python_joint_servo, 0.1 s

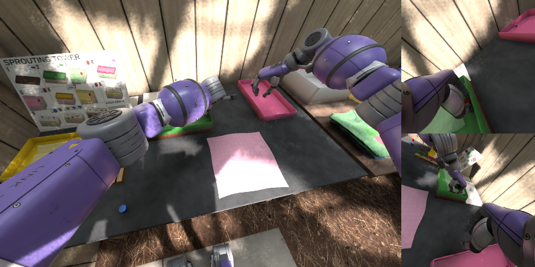R joints 102 52 -64 50 107 -75 -64, 608 -381 133, 0 0 -100, 57 82 0, 19, tips 15 30 124, 21 64 125, 4 64 125, -13 64 122. L joints 99 -10 -84 51 32 -69 69, 634 -138 51, 6 2 -100, -100 0 -6, 2, tips 10 -35 123, 16 -59 125, 6 -45 63, -10 -43 55. Torso joints 406. Base. Camera 167 -16 481, 62 -13 -78, -21 -98 0
right.servo_j([1.772, 0.908, -1.116, 0.870, 1.860, -1.312, -1.114])
right.gripper.move(0.019)
right.move_thumb(0.015, 0.030, 0.124)
right.move_index(0.021, 0.064, 0.125)
right.move_middle(0.004, 0.064, 0.125)
right.move_ring(-0.013, 0.064, 0.122)
left.servo_j([1.731, -0.174, -1.471, 0.893, 0.553, -1.201, 1.211])
left.gripper.move(0.002)
left.move_thumb(0.010, -0.035, 0.123)
left.move_index(0.016, -0.059, 0.125)
left.move_middle(0.006, -0.045, 0.063)
left.move_ring(-0.010, -0.043, 0.055)
torso.move(0.406)
base.move(0.000, 0.000, 0.000)

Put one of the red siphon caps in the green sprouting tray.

right.servo_j([1.775, 0.901, -1.116, 0.857, 1.860, -1.315, -1.119])
right.move_ring(-0.013, 0.065, 0.122)
left.servo_j([1.720, -0.180, -1.476, 0.869, 0.553, -1.185, 1.206])
left.gripper.move(0.000)
left.move_thumb(0.020, -0.072, 0.104)
left.move_index(0.024, -0.021, 0.102)
left.move_middle(0.006, -0.045, 0.062)
left.move_ring(-0.010, -0.042, 0.056)
